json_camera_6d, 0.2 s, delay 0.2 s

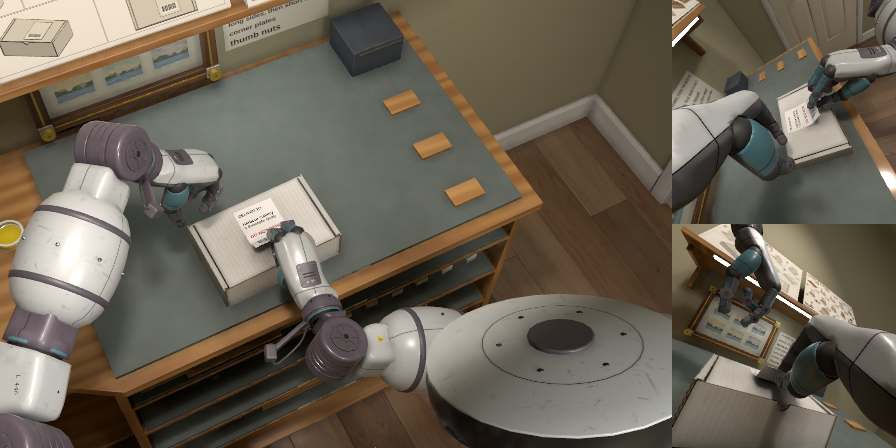R -105 25 1535, -34 -32 88, -8 -93 -37, 0, tips 22 49 152, 26 64 155, 8 56 79. L -241 -21 1479, -11 56 82, -76 48 -43, 12, tips 21 -35 154, 23 -81 155, 8 -54 93. Base. Camera 2261, 3 -52 -85
{"right": {"position": [-0.105, 0.025, 1.535], "rotation": [-0.936, 0.201, -0.291, -0.084, -0.926, -0.369], "gripper": 0.000, "thumb": [0.022, 0.049, 0.152], "index": [0.026, 0.064, 0.155], "middle": [0.008, 0.056, 0.079]}, "left": {"position": [-0.241, -0.021, 1.479], "rotation": [0.640, 0.669, -0.378, -0.761, 0.484, -0.433], "gripper": 0.012, "thumb": [0.021, -0.035, 0.154], "index": [0.023, -0.081, 0.155], "middle": [0.008, -0.054, 0.093]}, "base": [0.000, 0.000, 0.000]}

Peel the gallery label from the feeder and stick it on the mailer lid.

{"right": {"position": [-0.105, 0.028, 1.538], "rotation": [-0.936, 0.199, -0.291, -0.086, -0.929, -0.359], "gripper": 0.000, "thumb": [0.024, 0.056, 0.150], "index": [0.028, 0.052, 0.151], "middle": [0.008, 0.056, 0.079]}, "left": {"position": [-0.184, -0.035, 1.531], "rotation": [0.640, 0.669, -0.378, -0.761, 0.483, -0.433], "gripper": 0.012, "thumb": [0.021, -0.035, 0.153], "index": [0.023, -0.082, 0.155], "middle": [0.008, -0.054, 0.093]}, "base": [0.000, 0.000, 0.000]}
